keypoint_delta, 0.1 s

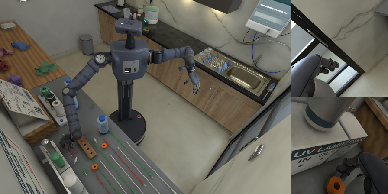R -459 1210 538, 0 100 0, -98 0 17, 32, tips 15 21 124, 24 67 126, 6 69 125, -9 40 62, -21 40 56. L 447 868 915, 0 100 0, -57 0 82, 96, tips 15 12 123, 21 -106 124, 4 -106 125, -13 -107 122, -28 -104 102. Base. Camera 2079, 8 74 67, 99 -11 0

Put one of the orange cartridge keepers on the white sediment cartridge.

R500472500485500502514500497t501510498i499494499m500498499r500500497l500500499 L500500500 B500500500
